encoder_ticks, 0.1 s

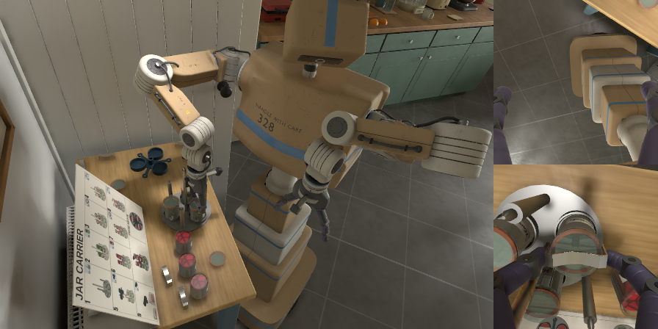R joints 103 14 -119 113 -62 1 122, 326 -151 90, 0 -1 -100, 43 90 -1, 52, tips 0 -34 145, 0 35 146. L joints 133 28 -107 129 -70 30 -80, 295 197 273, 0 0 -100, -1 -100 0, 126, tips 0 75 146, 0 -74 147. Torso joints 529. Base. Camera 817 322 955, -61 -37 -70, -60 79 10
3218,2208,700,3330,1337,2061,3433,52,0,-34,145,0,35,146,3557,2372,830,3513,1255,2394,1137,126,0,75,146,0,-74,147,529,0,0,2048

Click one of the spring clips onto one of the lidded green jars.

3191,2202,686,3307,1348,2042,3416,38,0,-1,134,0,-13,125,3556,2371,828,3508,1254,2395,1133,126,0,75,146,0,-74,147,529,0,0,2048
